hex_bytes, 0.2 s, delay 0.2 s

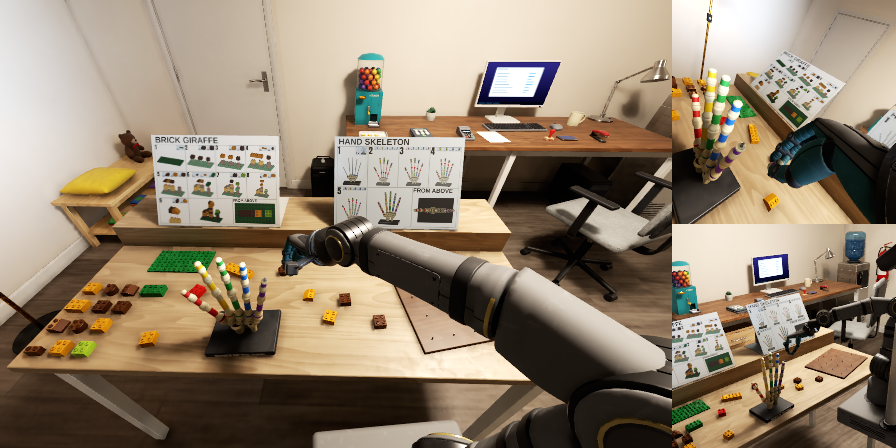R -98 418 379, -36 93 -1, -41 -14 90, 4, tips 13 29 105, 20 45 105, 6 48 106. Base. Camera 1416, 0 62 79, 100 0 0

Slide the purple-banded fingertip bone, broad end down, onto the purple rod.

85A80A81B7F98047F3FFF800800800800800800800800800800800800
